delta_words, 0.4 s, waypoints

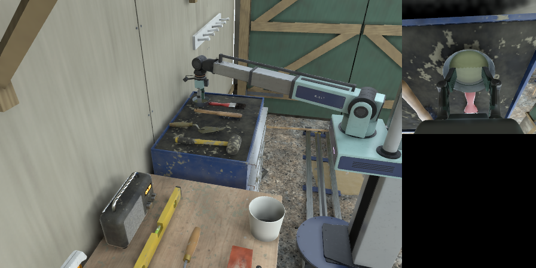R -25 788 1656, 0 100 0, 28 0 96, 54. Camera 898, -2 53 85, 100 3 0

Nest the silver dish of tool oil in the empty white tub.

R down 12 tipaway 0
